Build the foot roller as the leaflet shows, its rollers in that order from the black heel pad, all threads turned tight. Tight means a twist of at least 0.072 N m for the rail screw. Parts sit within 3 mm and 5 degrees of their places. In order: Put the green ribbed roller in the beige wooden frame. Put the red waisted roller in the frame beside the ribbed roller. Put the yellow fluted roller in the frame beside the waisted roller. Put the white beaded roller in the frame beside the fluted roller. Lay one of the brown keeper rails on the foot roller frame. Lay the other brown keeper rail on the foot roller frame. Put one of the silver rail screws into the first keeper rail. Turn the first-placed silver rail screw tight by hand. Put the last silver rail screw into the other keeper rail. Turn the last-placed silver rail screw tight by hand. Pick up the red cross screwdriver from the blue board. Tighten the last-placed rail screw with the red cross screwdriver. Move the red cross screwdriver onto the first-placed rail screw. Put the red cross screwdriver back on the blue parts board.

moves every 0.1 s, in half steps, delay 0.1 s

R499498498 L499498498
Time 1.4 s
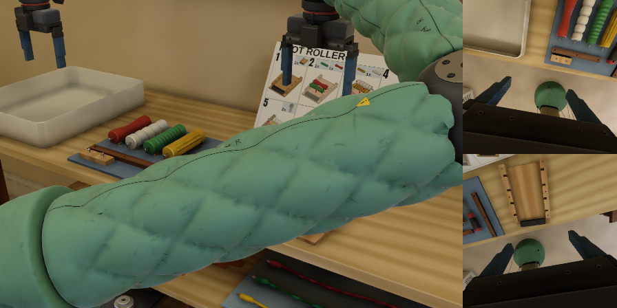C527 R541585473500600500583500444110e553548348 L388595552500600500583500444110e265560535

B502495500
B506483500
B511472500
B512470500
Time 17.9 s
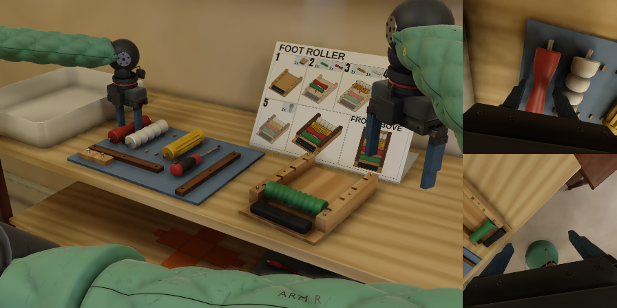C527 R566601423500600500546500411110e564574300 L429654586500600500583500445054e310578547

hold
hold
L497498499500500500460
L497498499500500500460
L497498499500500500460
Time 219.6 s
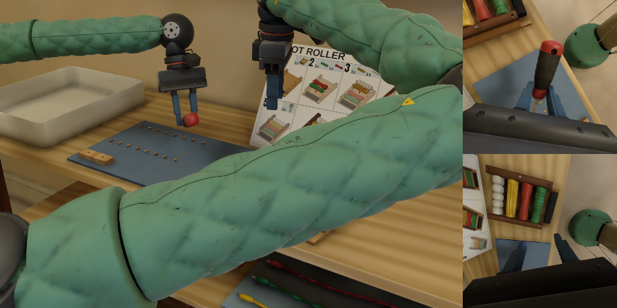C527 R524597488500600500476500403056e567556370 L476627530510593466403502476026e344583551

L500512513517534502500
L500512513516534500500
L500512513517534498500
L499512514517534498500
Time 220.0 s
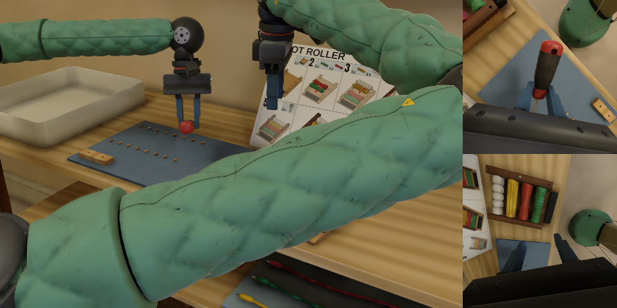C527 R524597488500600500476500403056e567556370 L476630533501597476400502503026e349582551

L500512513517534498500e520502499
L502514512516534496500e520502499
L503516514516534496500e515502499
L503524514516534496500
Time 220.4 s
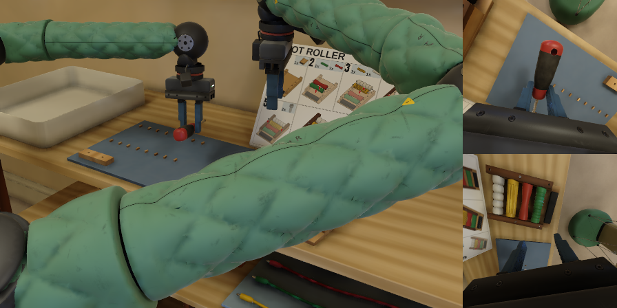C527 R524597488500600500476500403056e567555370 L477634536499599488404502529026e351581550

L502534512515534494500
L500552509513526495500
L499564507510518497500
L500560504504510498500e510534502
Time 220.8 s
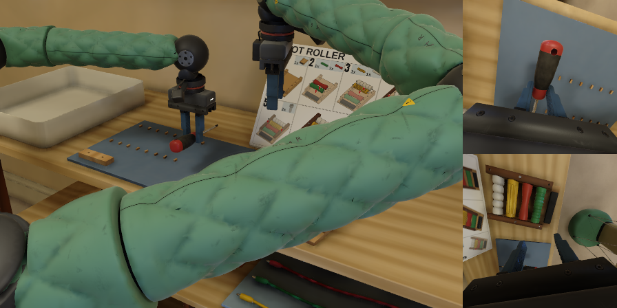C527 R524597488500600500476500403056e567556370 L478642539500600500414500551026e352584551

L498554501e512528501
L497536499e507524501
L496526497
L497512499
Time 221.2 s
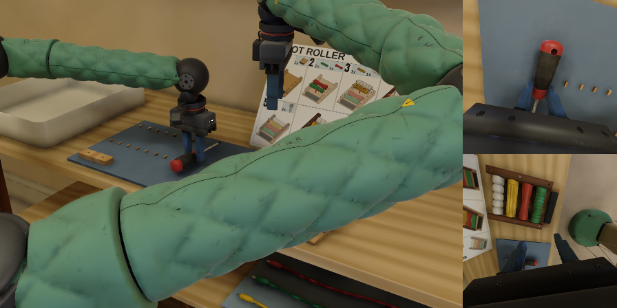C527 R524597489500600500476500403056e567556370 L478654540501600501417500555026e352589551

hold
hold
hold
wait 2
R494496501 L496496500
